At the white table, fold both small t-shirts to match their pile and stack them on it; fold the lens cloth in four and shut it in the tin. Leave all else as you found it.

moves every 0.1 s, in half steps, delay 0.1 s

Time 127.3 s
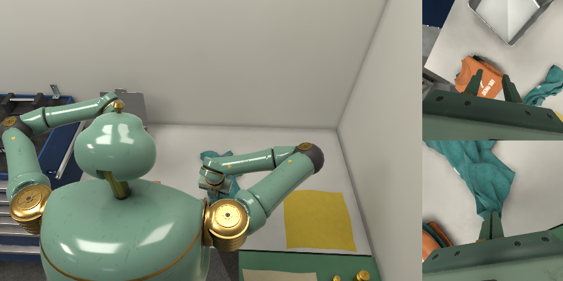C547 R501763418506598517595500470002e565685399 L413731453500600500591500541043e346679427

R494536460492498504500
R496530466492498504500
R498524472494498502500
R499516482496498502500
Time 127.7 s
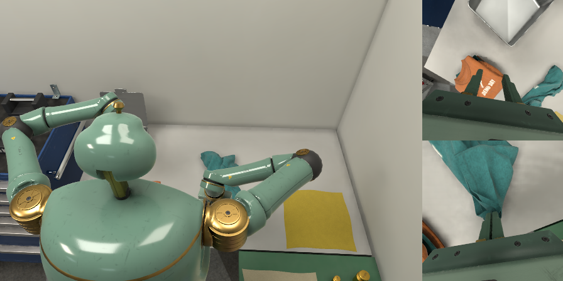C547 R500771410504599511596500471002e565690398 L413731453500600500591500541043e346679427

R499508490
hold
hold
hold
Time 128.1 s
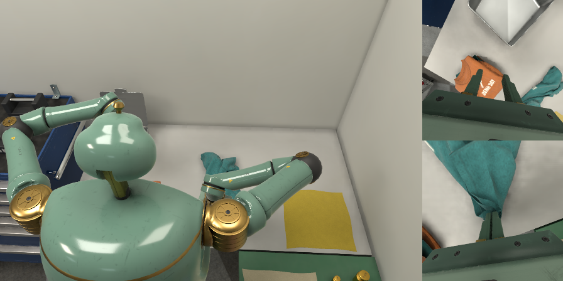C547 R500773408503599510596500472002e565690398 L413731453500600500591500541043e346679427

R500498500500500500520
hold
hold
hold
hold
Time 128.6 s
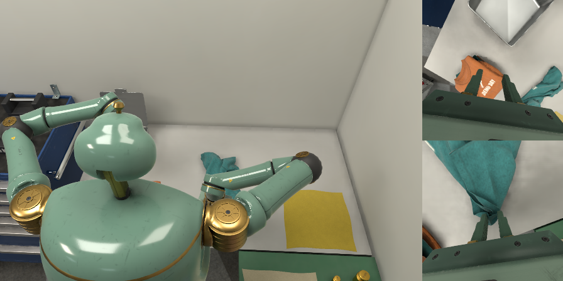C547 R500772408503599510596500472022e565690398 L413731453500600500591500541043e346679427

hold
R500498500500500500522
R500496500
R500488500
R500474498
